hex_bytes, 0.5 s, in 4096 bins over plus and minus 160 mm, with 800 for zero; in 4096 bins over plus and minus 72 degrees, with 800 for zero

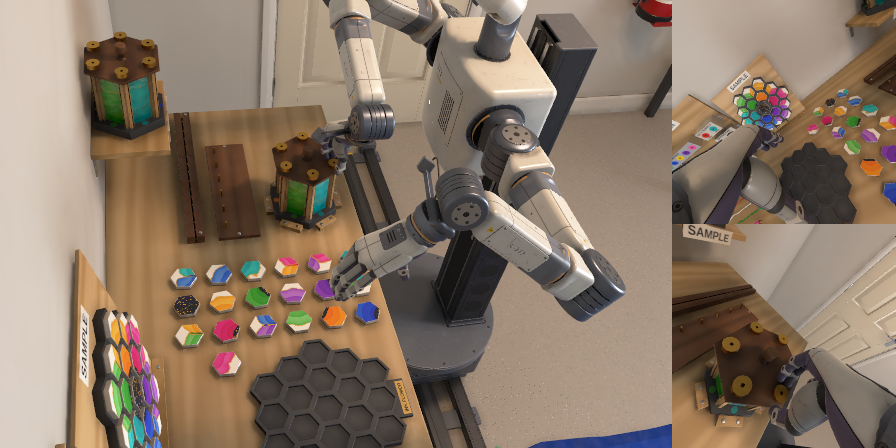R 108 1034 1119, 0 100 0, -38 0 92, 34, tips 15 22 124, 23 72 125, 6 71 125, -10 41 61, -21 39 56. L 155 889 688, 0 100 0, 98 0 21, 96, tips 15 12 123, 21 -106 124, 4 -106 125, -13 -107 122, -28 -104 102. Base. Camera 1197, 8 74 67, 99 -11 0

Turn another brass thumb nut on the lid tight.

80B7FF7817FF7FD326A5080080080080D7FB80080080080080180682D7FB804821800800800800800800000800800800800800800800800800800800800800800800800800800
